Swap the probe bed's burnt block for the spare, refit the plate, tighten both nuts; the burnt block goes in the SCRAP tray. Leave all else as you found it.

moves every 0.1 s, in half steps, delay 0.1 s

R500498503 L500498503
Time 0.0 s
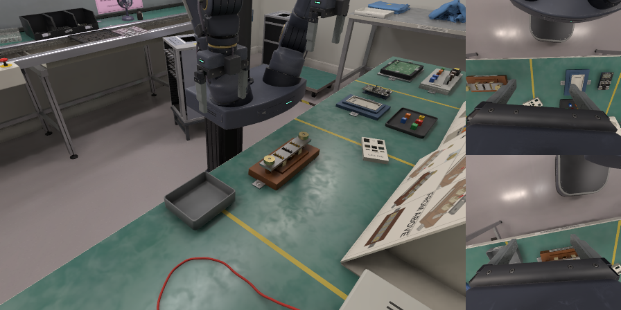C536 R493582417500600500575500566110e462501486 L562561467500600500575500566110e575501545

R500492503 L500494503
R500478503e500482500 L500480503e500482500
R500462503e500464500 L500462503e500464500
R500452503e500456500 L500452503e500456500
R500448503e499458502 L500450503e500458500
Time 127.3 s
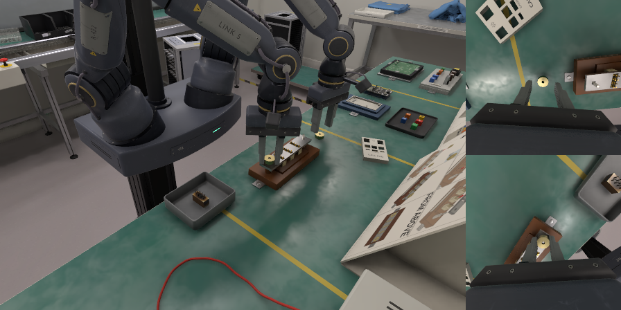C536 R519604388500600500401500515023e455501376 L560607431500600500419500442046e506495450

R497500500500610500500
R497500500500614500500
R496500502502612501500
R496500502502614501500
R496500502502610501500
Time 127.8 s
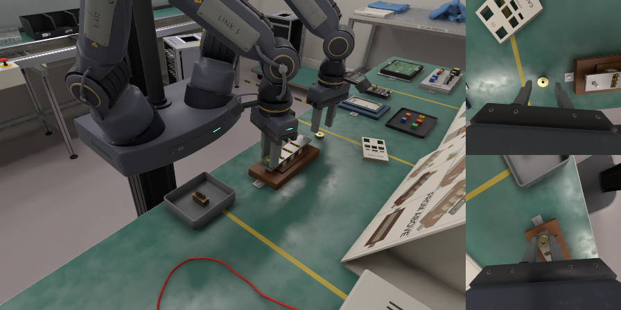C536 R520604387500600500464500593023e457497385 L560607431500600500419500442046e506495450

R496500502502612501500
R496500502502612501500
R496500502502612501500
R495500503502612501500e513494544
R495500503502612501500
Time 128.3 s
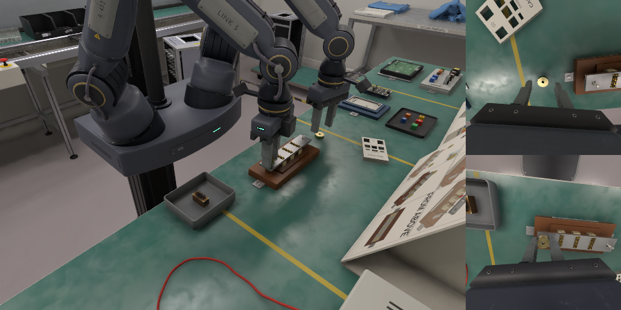C536 R520604387500600500553500585023e459495394 L560607431500600500419500442046e506495450

R495500503502612501500
R496500505502612501500
R496500505502610501500
R496500505500612500500
R496500505500610500500
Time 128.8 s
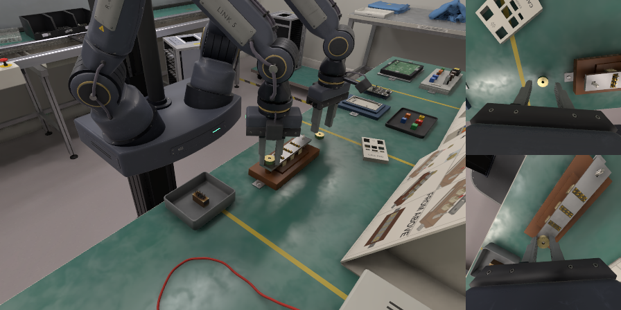C536 R519604387500600500599500487023e463494406 L560607431500600500419500442046e506495450

R497500503502612501500
R497500503502612501500
R497500503500612500500
R497500503500610500500
R497500503500608500500
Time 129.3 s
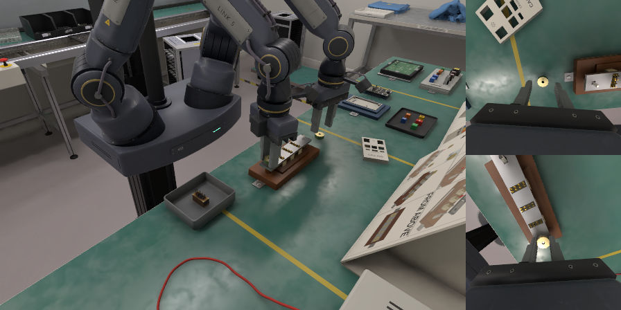C536 R519604387500600500548500413023e467496418 L560607432500600500419500442046e506495450

R497500503500598500500
R497500503500580500512
R499500502500546500500
R499500502502514501500
hold
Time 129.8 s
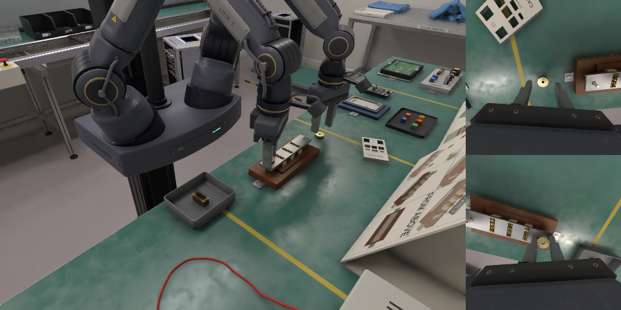C536 R519604387500600500464500407023e470499428 L560607432500600500419500442046e506495450

R497500500500494500500
R497500500498468499500
R497500500500436500500
R497498500500410500500
R500498500500394500500
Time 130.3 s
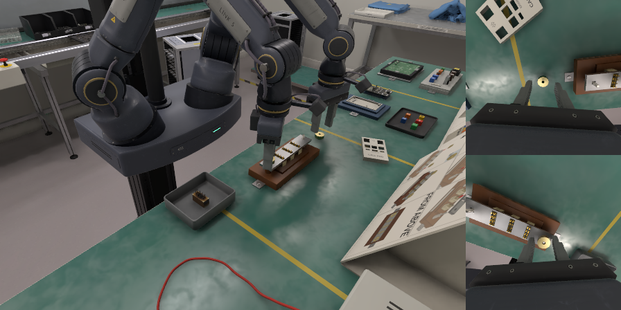C536 R519604388500600500485500401035e469498425 L560607432500600500419500442046e506495450

R499498502500392500500
R497498500501390498500
R497498500500390497500
R497498500498388499500
R499498502500390500500
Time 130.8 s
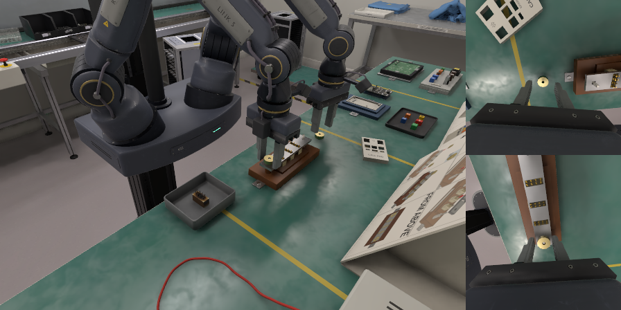C536 R519604388500600500576500435035e465494412 L560607431500600500419500442046e506495450

R500498500500390500500
R498498499500388500500
R497500500500386500500
R499498502500388500500
R499498502500390500500
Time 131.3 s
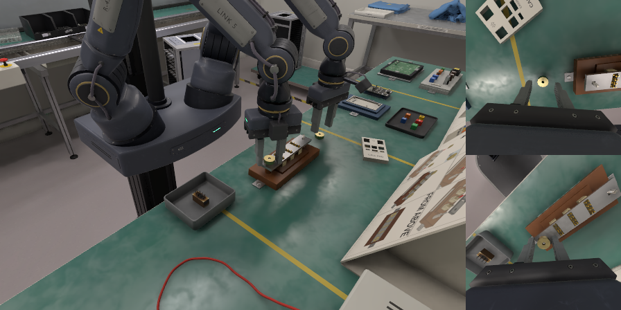C536 R519604387500600500594500533035e461494401 L560607431500600500419500442046e506495450

R499498502500388500500
R497500500500390500500
R497500500500390500500
R499498502500390500500
R499498502498390499500
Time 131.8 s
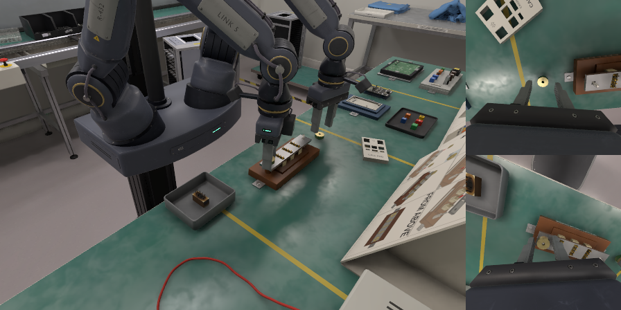C536 R519604387500600500520500598035e458496390 L560607431500600500419500442046e506495450

R499498502498390499500
R497500500500388500500
R497500500500390500500
R499500502500388500500
R499498502500388500500
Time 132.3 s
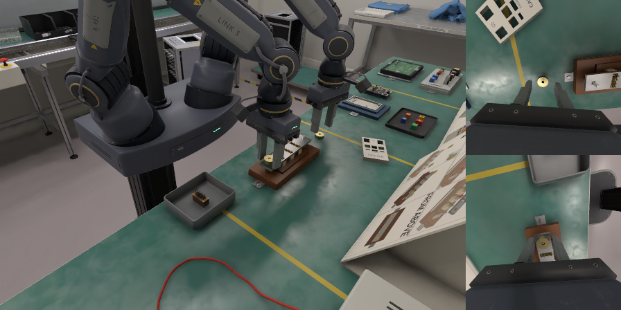C536 R519604387500600500426500567035e456499381 L560607431500600500419500442046e506495450

R500498500500390500500
R499498502500390500500
R499500502500390500500
R497500500498388499500
R497500500498388499500
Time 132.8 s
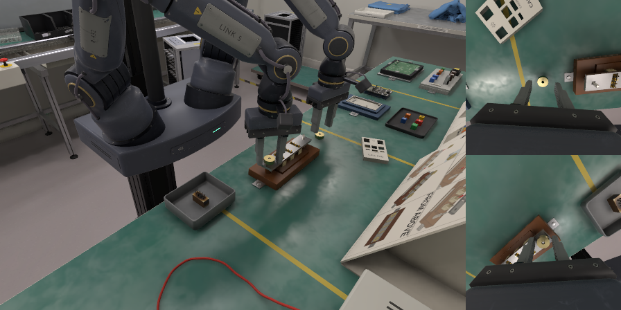C536 R519604388500600500402500481035e455503373 L560607431500600500419500442046e506495450

R499498502500388500500
R499498502500388500500
R499500502500388500477
R499500502500402500500
R499498502500422500500
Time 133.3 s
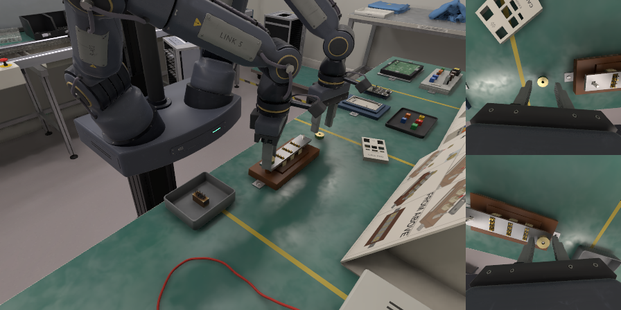C536 R519604387500600500477500403035e454509365 L560607431500600500419500442046e506495450

R499498502500452500500
hold
hold
hold
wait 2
R499498502500532500500
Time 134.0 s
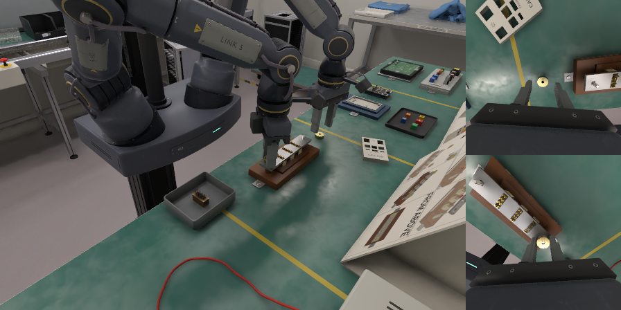C536 R519604387500600500514500401025e453511362 L560607431500600500419500442046e506495450

R499500502500566500500
R499500502501592498500
R499500502501606498500
R499500502500608500500
R499500502500612500500
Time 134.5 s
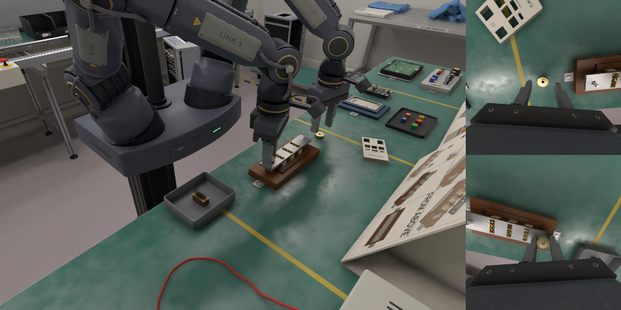C536 R519604388500600500454500411025e454507367 L560607431500600500419500442046e506495450

R499500502500612500500
R497500500500612500500
R497500500501614498500
R497500500501610498500
R497500500500612500500
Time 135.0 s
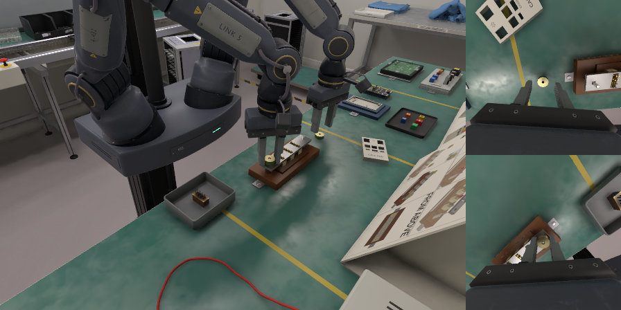C536 R519604388500600500400500494025e455502375 L560607432500600500419500442046e506495450

R497500500502614501500
R497500500502610501500
R497500500502612501500
R496500502502612501500
R496500502502612501500
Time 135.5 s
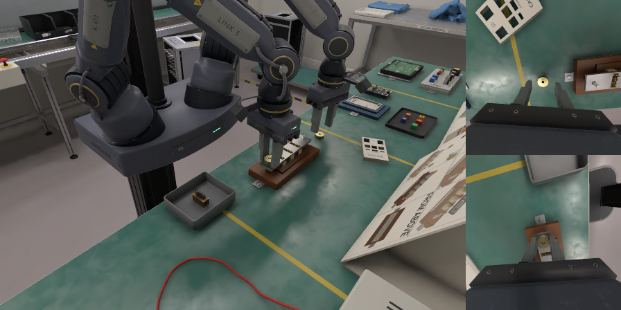C536 R520604387501600500444500583025e457498383 L560607432500600500419500442046e506495450

R496500502502612501500
R496500502502612501500
R496500502502614501500
R495500503502612501500
R495500503502610501500
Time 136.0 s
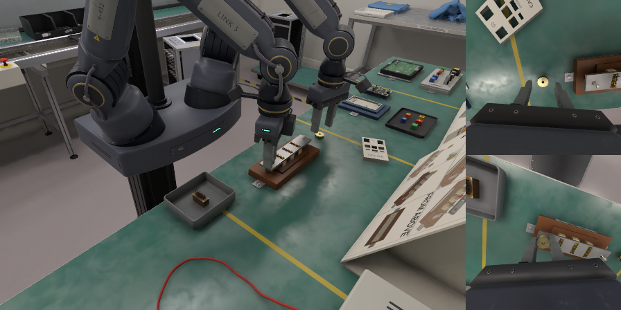C536 R520604387501600500534500594025e459495393 L560607431500600500419500442046e506495450

R495500503503612500500
R495500503503614500500
R496500505503614500500
R496500505502612501500
R496500505502612501500
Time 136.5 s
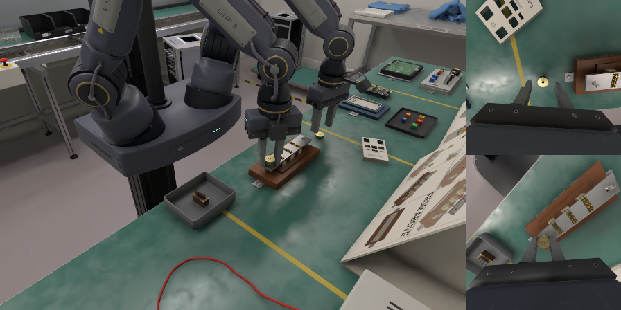C536 R520604387500600500598500519025e462494403 L560607431500600500419500442046e506495450

R497500503502612501500
R497500503502606501500e518506548
R497500503500584500500
R497498500500464500500
hold
